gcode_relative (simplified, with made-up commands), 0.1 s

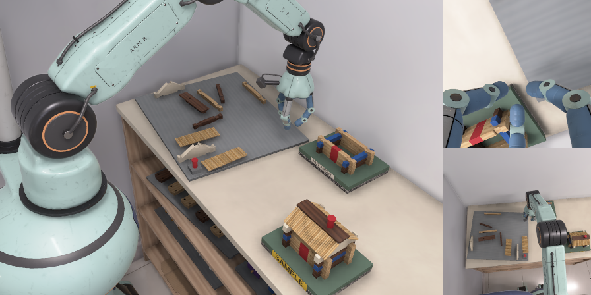R 577 9 102, -6 -3 -100, 88 46 -7, 24, tips 0 -20 146, 18 11 147, -17 10 147. Base. Camera -150 -731 828, 44 65 -63, 83 -56 0

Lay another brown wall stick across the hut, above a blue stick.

G91 G1 X-6.2 Y13.3 Z-1.6 A0.0 B0.3 C4.1 S23.9
